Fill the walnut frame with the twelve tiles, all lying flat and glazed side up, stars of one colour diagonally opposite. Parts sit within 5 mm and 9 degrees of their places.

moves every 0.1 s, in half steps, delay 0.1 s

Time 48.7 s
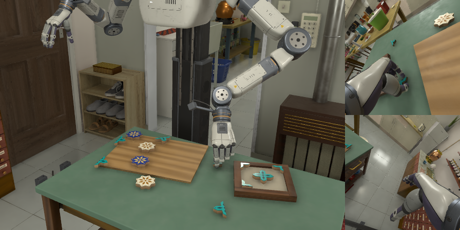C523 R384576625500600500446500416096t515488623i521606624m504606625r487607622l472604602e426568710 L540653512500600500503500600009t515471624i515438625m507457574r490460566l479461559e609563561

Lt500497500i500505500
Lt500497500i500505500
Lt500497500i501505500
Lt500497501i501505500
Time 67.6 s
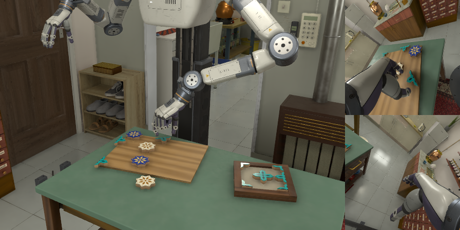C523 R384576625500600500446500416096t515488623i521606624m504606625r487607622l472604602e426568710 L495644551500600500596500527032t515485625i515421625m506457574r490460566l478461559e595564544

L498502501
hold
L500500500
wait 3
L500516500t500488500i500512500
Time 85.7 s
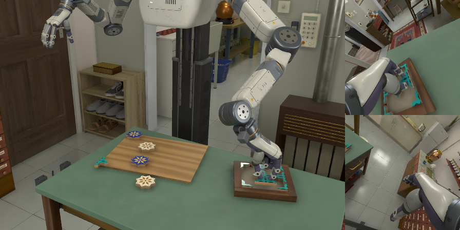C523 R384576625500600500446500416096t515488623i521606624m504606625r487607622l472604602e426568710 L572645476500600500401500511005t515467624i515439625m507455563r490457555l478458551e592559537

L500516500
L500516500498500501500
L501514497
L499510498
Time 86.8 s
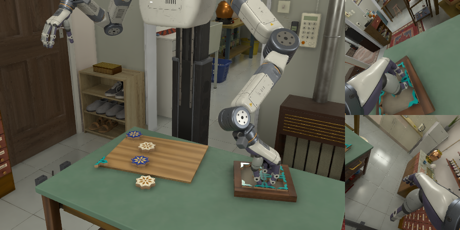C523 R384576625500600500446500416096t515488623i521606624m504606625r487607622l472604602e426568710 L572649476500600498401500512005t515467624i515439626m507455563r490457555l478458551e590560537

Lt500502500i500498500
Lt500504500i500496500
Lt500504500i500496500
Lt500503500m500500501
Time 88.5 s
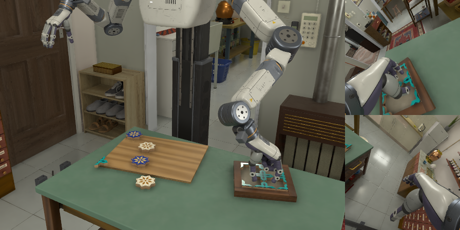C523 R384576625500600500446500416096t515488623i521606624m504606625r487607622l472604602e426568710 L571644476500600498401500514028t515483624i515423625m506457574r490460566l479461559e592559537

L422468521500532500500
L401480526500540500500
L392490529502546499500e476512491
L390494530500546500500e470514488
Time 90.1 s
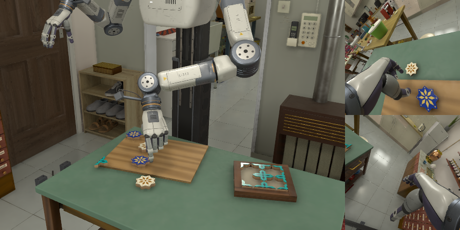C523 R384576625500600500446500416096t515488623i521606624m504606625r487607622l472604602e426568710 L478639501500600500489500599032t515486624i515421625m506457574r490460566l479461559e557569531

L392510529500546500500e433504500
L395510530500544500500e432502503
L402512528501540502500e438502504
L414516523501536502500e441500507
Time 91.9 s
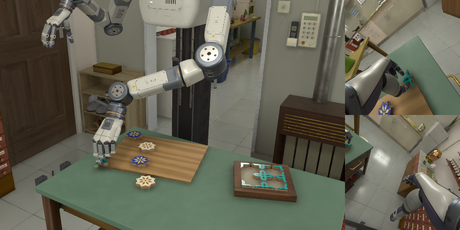C523 R384576625500600500446500416096t515488623i521606624m504606625r487607622l472604602e426568710 L445650510500600500536500593014t515473624i515432625m506457574r490460566l479461559e533572535

Lt500496499i500504499
Lt501491497i501509497m500500497r500500498l500500498
Lt501485495i502514495r500500497
Lm500500497l501500497
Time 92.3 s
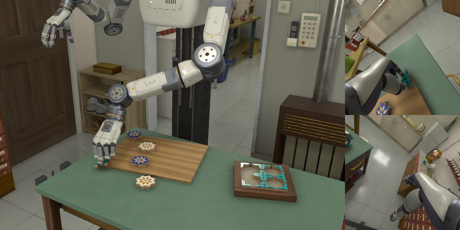C523 R384576625500600500446500416096t515488623i521606624m504606625r487607622l472604602e426568710 L445651510500600500536500593005t515468624i515438625m506457573r490460565l479461559e532572536

Li502514496m500500497r500500497
Lm500500497r500500497l501499498
Lt502486495m500500497l500500498
Lm500500497r500500497l500500498
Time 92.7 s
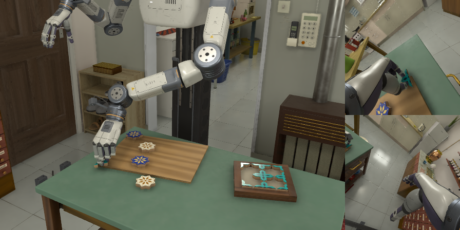C523 R384576625500600500446500416096t515488623i521606624m504606625r487607622l472604602e426568710 L445651510500600500536500593004t515467624i515439625m506457569r491460561l479460556e532572536

hold
Lm500500497r499499497l500499498
hold
L500498500m500500497l500499498
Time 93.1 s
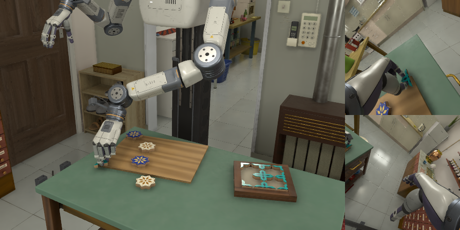C523 R384576625500600500446500416096t515488623i521606624m504606625r487607622l472604602e426568710 L445651510500600500536500593004t515467624i515439625m506456566r490460558l479460553e532572536

L500482500
L505466497i502514495m500499498r500499499l500499499
L526460494e536484474
L554460489500496500500e559482470
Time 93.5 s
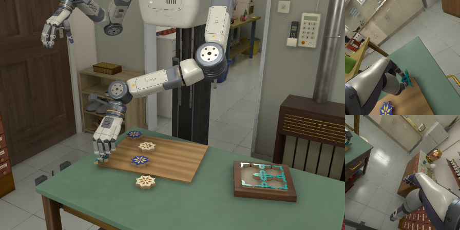C523 R384576625500600500446500416096t515488623i521606624m504606625r487607622l472604602e426568710 L446646510500600500536500593005t515467624i515439625m506456563r490459557l478459552e534572535

L582470486500494500500t501486496m500499500r500498499e582484474
L602480484500494500500e598484481
L612488480502494499500e604480487
L611490479503492501500e600476492
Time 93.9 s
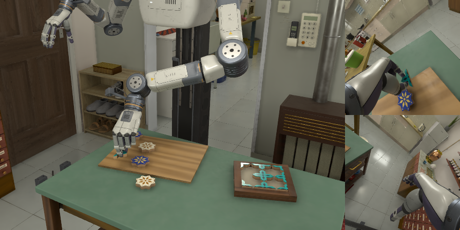C523 R384576625500600500446500416096t515488623i521606624m504606625r487607622l472604602e426568710 L465640506500600499532501595005t515467624i515439625m506455563r490457556l478458551e550568529

L610494481500492500500e596472497
L610494481500494500500e593468501
L610498481502494499500e591464504
L611498479500492500500e587460509
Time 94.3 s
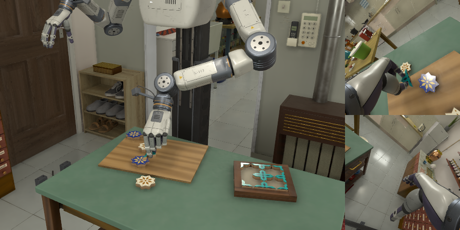C523 R384576625500600500446500416096t515488623i521606624m504606625r487607622l472604602e426568710 L489639502500600500527500596005t515467624i515439625m506455563r490457556l478458551e572562529

L612500480500492500500e583458514
L609500480500494500500e578454514
L609502480500494500500e572452515
L610504481502492499500
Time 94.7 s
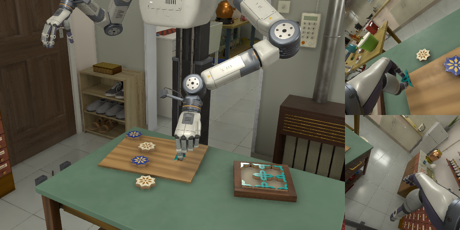C523 R384576625500600500446500416096t515488623i521606624m504606625r487607622l472604602e426568710 L513639498500600499522501597005t515467624i515439625m506455563r490457556l478458551e590553531

L612504480502492499500
L612504480500494500500
L610506481500494500500
L610510481500492500500
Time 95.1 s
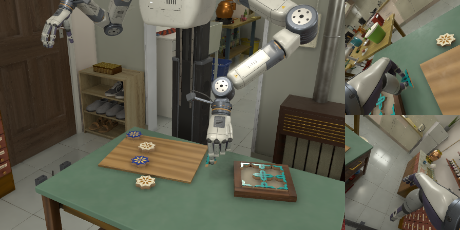C523 R384576625500600500446500416096t515488623i521606624m504606625r487607622l472604602e426569710 L537640494500600500517500598005t515467624i515439625m506455563r490457556l478458551e604542536

L603512481500492500500
L588514483499494498500
L565518487
L543518493500498500500
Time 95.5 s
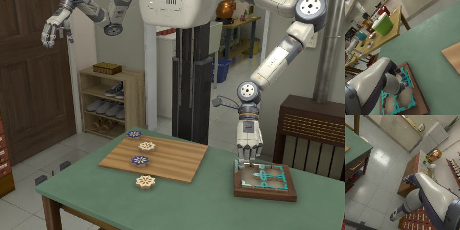C523 R384576625500600500446500416096t515488623i521606624m504606625r487607622l472604602e426569710 L558643490501600500512500599005t515467624i515439625m506455563r490457556l478458551e611534540

L523512496
hold
hold
hold
hold
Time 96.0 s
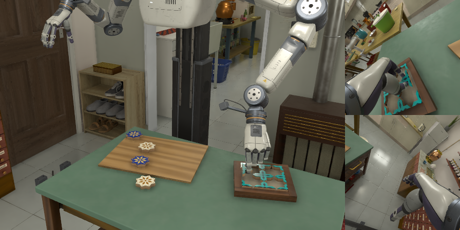C523 R384576625500600500446500416096t515488623i521606624m504606625r487607622l472604602e426568710 L562645490500600500512500599005t515467624i515439625m506455563r490457556l478458551e612534541

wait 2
L500508500
L500514500500498500500
L501518502
L500516500499500503500
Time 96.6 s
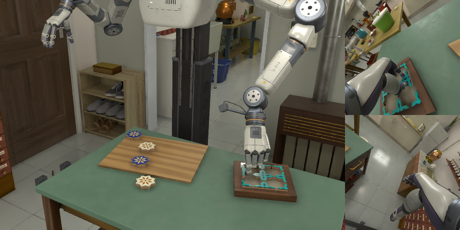C523 R384576625500600500446500416096t515488623i521606624m504606625r487607622l472604602e426568710 L562647489500600500511500599005t515467624i515439625m506455563r490457556l478458551e611535540

L498514501e492506495
L500510500
L497504499
L498502501
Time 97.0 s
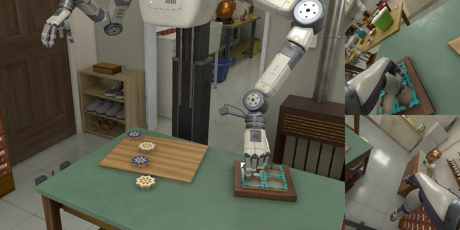C523 R384576625500600500446500416096t515488623i521606624m504606625r487607622l472604602e426568710 L562649490499600499511501599005t515467624i515439625m506455563r490457556l478458551e610537540

hold
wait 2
Lt501493498i501507498
Lt501500500i500501500
Lt500502500i500498500
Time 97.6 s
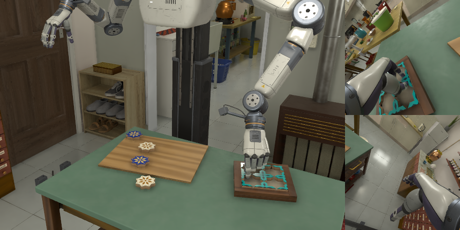C523 R384576625500600500446500416096t515488623i521606624m504606625r487607622l472604602e426568710 L562649490499600499511501599005t515467624i515439625m506455563r490457556l478458551e610537540

Lt500504500i500496500
hold
hold
Lt500502500m500499503r500501502l500500503
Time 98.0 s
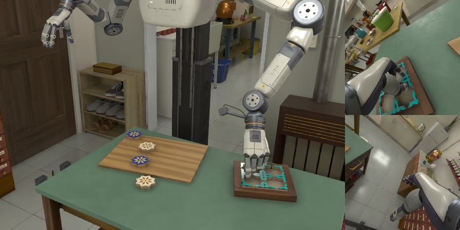C523 R384576625500600500446500416096t515488623i521606624m504606625r487607622l472604602e426568710 L562649490499600499511501599011t515471624i515435625m506455563r490457556l478458551e610537540

Lm500502507r500502506l501502505
Li500499500m500501506r500502504l500501503
Lr500503504l501502504
Lm500501504r500502503
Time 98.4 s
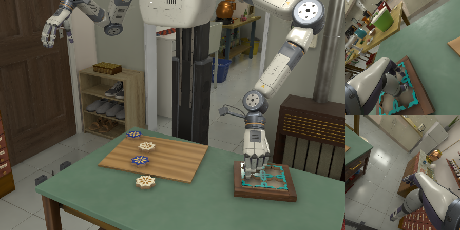C523 R384576625500600500446500416096t515488623i521606624m504606625r487607622l472604602e426568710 L562649490499600499511501599013t515473624i515434625m506456568r490459560l478460555e610537540

Lm500501504r500501503l501501503
Lr500500502
L500490500t501513500i500488500m500500502r500500502l500500502
L500474500t501525500i500476500m500499502l500500501
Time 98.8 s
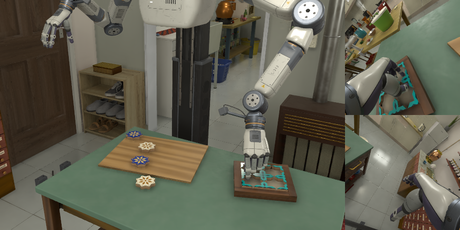C523 R384576625500600500446500416096t515488623i521606624m504606625r487607622l472604602e426568710 L562649490499600499511501599013t515473624i515433625m507457572r490461564l479461558e610537540

L488462503t500526500i499474500r500499501
L468454509500504500500r500499501
L442458516500510500500
L417472521502514499500i500499500
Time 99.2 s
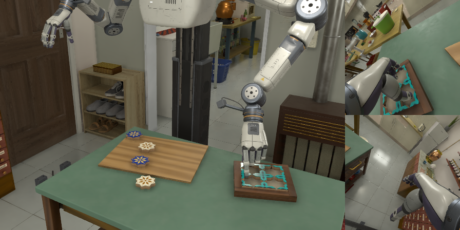C523 R384576625500600500446500416096t515488623i521606624m504606625r487607622l472604602e426568710 L558642491499600499512501599053t515499624i515406626m507456574r490460565l479461559e612532540

L398486528502516499500
L394492528500518500500
L394496528500518500500
L396498529500518500500e455544478
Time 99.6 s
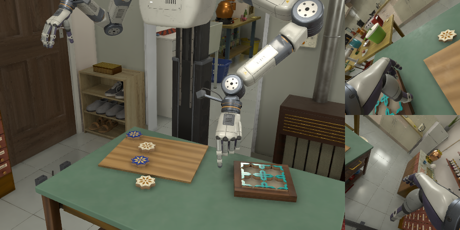C523 R384576625500600500446500416096t515488623i521606624m504606625r487607622l472604602e426568710 L538638496500600500524500597056t515501624i515405626m507456574r490460566l479461559e607538537

L394500528500518500500e449544477
L395502527500516500500e443546478
L395504530500516500500
L395506530500518500500
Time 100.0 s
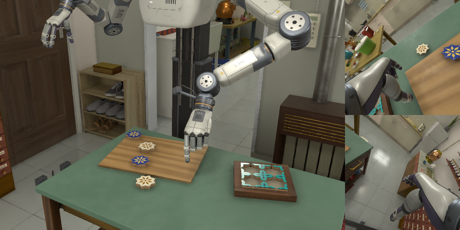C523 R384576625500600500446500416096t515488623i521606624m504606625r487607622l472604602e426568710 L515638502500600500536500593056t515501624i515405626m507456574r490460566l479461559e596548533

L395508527500518500500
L395510527500516500500
L400514527500516500500e424538489
L410516525500514500500e428530492
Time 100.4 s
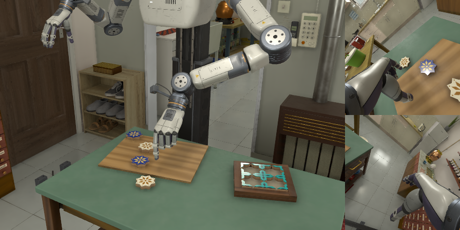C523 R384576625500600500446500416096t515488623i521606624m504606625r487607622l472604602e426568710 L492639508500600500548500588056t515501624i515405626m507456574r490460566l479461559e581558530

L431520520500512500500e441526498
L453522514500508500500e457522502
L472518507498504501500e474514504
hold
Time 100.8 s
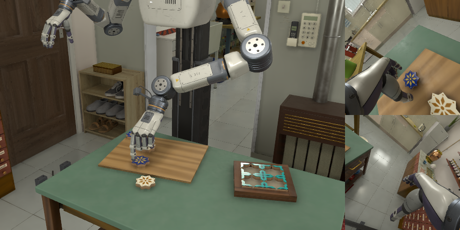C523 R384576625500600500446500416096t515488623i521606624m504606625r487607622l472604602e426568710 L477644513501600500556499583056t515501624i515405626m507456574r490460566l479461559e568564529

L498502501
hold
hold
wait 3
L500516500t500487500i500510500
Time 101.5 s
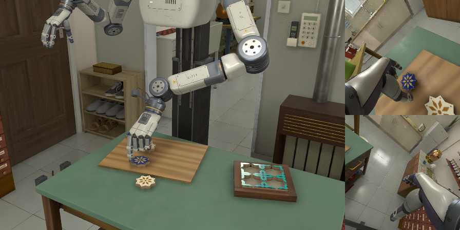C523 R384576625500600500446500416096t515488623i521606624m504606625r487607622l472604602e426568710 L475645513500600500556500583056t515501624i515405626m507456574r490460566l479461559e566565529

L500530500502502499500
L500530500t500488500i500510500
L500522500t500489500i500510500
L500512500i500510500
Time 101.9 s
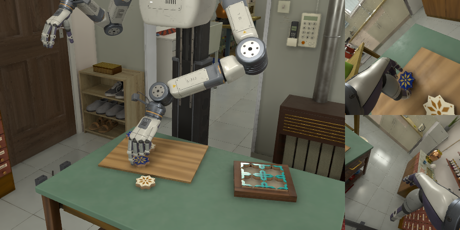C523 R384576625500600500446500416096t515488623i521606624m504606625r487607622l472604602e426568710 L475649513501600500557499582039t515489624i515415626m507456574r490460566l479461559e565567530

Lt501499500i501502500
Lt501493499i501506499m500500498r500500498l500500499
Lt501486498i502513498m500500497r500500497l501500497
Lt501484497i502515497m500500497
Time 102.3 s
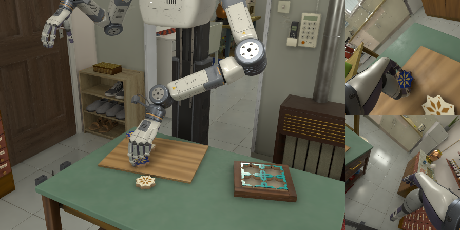C523 R384576625500600500446500416096t515488623i521606624m504606625r487607622l472604602e426568710 L475651513501600500557499582030t515484624i515421626m507456573r490460565l479461559e565567531

L500500500t501482497i502518497m500500497r500500497l501499497
Lt501482497m500500497r500500497
Lm500500497l500500498
Li501517497m500500497r500500497l500500498
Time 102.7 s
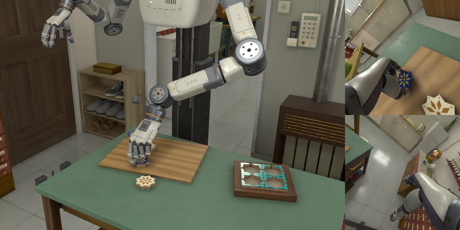C523 R384576625500600500446500416096t515488623i521606624m504606625r487607622l472604602e426568710 L475651513501600500557499582029t515483624i516422625m507456569r490460561l479460555e565567531

hold
Lm500500497r500499497l500499498
hold
L500498500m500500497l500499498
L500482500r499499499
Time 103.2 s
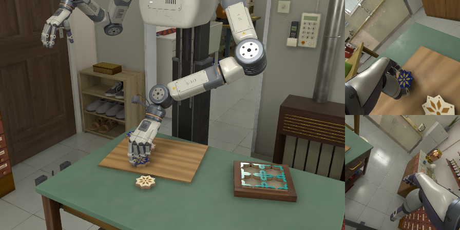C523 R384576625500600500446500416096t515488623i521606624m504606625r487607622l472604602e426568710 L475651513501600500557499582029t515483624i515422625m507456565r491459558l479460553e565567531

L503466498
L524458490m500499499r499499499l500499499
L552458481500498500500
L579466472e571454490
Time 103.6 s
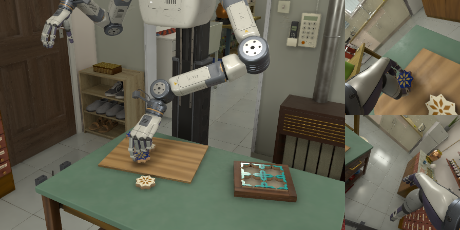C523 R384576625500600500446500416096t515488623i521606624m504606625r487607622l472604602e426568710 L477645512501600500557500582029t515483624i515422625m507456563r490459557l478459551e568564530

L598478465501498502500r500498499e581446496
L605486461501498502500e581446503
L606492463500498500500e578448510
L608494462500496500500e573446513
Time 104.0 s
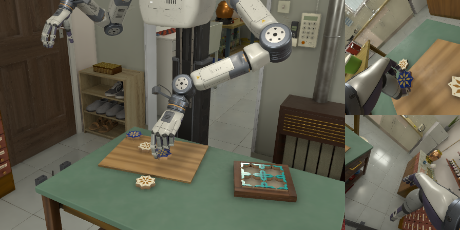C523 R384576625500600500446500416096t515488623i521606624m504606625r487607622l472604602e426568710 L497639505500600500555500583029t515483624i515422625m507455563r490457556l478458551e585554529

L605496461
L607498460502498499500
L609500461502498499500
L609502461500498500500
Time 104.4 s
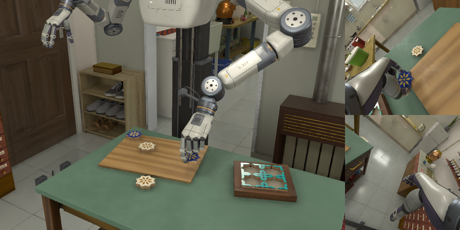C523 R384576625500600500446500416096t515488623i521606624m504606625r487607622l472604602e426568710 L520639497500600501554499584029t515483624i515422625m507455563r490457555l478458551e600542532

L605504461500496500500
L607506460
L603508462500498500500
L598512465
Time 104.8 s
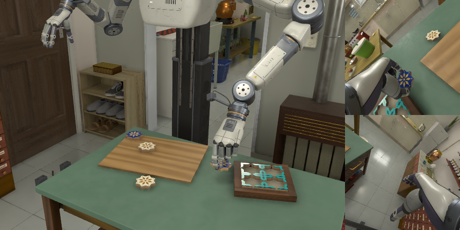C523 R384576625500600500446500416096t515488623i521606624m504606625r487607622l472604602e426568710 L543639488500600501552499586029t515483624i515422625m507455563r490457555l478458551e608534537

L584516469499498498500
L561518478
L540520485500498500500
L521514492
